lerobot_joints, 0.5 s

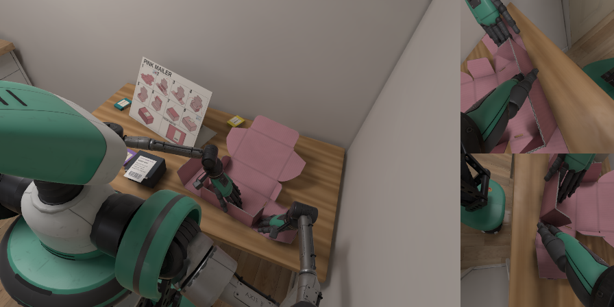R joints -34 70 18 108 78 -68 -48, 306 -441 32, -21 -34 -92, 51 76 -40, 31, tips 55 104 74, 27 144 97, 9 155 99, -18 145 97, -39 120 88. L joints 67 -3 -90 69 70 -68 -19, 383 -154 28, 4 37 -93, 3 93 37, 31, tips 58 -103 74, 26 -143 97, 5 -156 98, -17 -145 97, -40 -123 85. Torso joints 357. Base. Camera -160 -376 937, 64 20 -74, 37 -93 6
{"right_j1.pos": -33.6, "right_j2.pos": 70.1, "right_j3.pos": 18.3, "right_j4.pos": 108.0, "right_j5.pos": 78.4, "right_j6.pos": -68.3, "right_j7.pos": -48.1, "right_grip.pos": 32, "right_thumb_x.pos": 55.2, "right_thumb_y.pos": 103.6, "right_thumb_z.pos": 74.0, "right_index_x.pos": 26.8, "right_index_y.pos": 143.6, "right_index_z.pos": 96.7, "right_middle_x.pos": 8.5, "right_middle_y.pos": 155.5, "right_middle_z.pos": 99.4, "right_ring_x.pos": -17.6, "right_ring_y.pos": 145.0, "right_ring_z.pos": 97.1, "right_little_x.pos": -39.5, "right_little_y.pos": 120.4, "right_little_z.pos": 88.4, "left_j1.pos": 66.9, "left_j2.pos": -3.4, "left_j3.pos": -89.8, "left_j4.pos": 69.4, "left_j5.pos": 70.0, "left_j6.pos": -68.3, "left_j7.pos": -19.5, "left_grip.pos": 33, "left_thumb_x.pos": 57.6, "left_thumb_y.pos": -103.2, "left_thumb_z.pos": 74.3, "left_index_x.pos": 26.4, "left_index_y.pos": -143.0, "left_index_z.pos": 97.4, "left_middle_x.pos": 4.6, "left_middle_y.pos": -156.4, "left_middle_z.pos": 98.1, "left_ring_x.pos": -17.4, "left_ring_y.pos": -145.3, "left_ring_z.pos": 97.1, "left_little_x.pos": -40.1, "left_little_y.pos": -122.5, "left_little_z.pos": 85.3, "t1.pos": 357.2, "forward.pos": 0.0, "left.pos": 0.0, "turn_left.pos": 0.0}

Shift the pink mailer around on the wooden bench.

{"right_j1.pos": -32.2, "right_j2.pos": 72.3, "right_j3.pos": 15.5, "right_j4.pos": 107.5, "right_j5.pos": 78.8, "right_j6.pos": -69.1, "right_j7.pos": -48.0, "right_grip.pos": 16, "right_thumb_x.pos": 55.2, "right_thumb_y.pos": 103.7, "right_thumb_z.pos": 73.9, "right_index_x.pos": 26.8, "right_index_y.pos": 143.5, "right_index_z.pos": 96.8, "right_middle_x.pos": 17.4, "right_middle_y.pos": 144.9, "right_middle_z.pos": 109.1, "right_ring_x.pos": -17.4, "right_ring_y.pos": 145.4, "right_ring_z.pos": 97.2, "right_little_x.pos": -39.5, "right_little_y.pos": 122.8, "right_little_z.pos": 85.1, "left_j1.pos": 67.0, "left_j2.pos": -7.7, "left_j3.pos": -90.7, "left_j4.pos": 62.8, "left_j5.pos": 70.6, "left_j6.pos": -71.1, "left_j7.pos": -19.3, "left_grip.pos": 16, "left_thumb_x.pos": 51.8, "left_thumb_y.pos": -105.1, "left_thumb_z.pos": 74.3, "left_index_x.pos": 26.4, "left_index_y.pos": -143.1, "left_index_z.pos": 96.3, "left_middle_x.pos": 11.4, "left_middle_y.pos": -130.4, "left_middle_z.pos": 120.8, "left_ring_x.pos": -17.3, "left_ring_y.pos": -144.7, "left_ring_z.pos": 98.0, "left_little_x.pos": -40.3, "left_little_y.pos": -123.2, "left_little_z.pos": 84.6, "t1.pos": 356.6, "forward.pos": 0.2, "left.pos": 0.0, "turn_left.pos": 0.0}
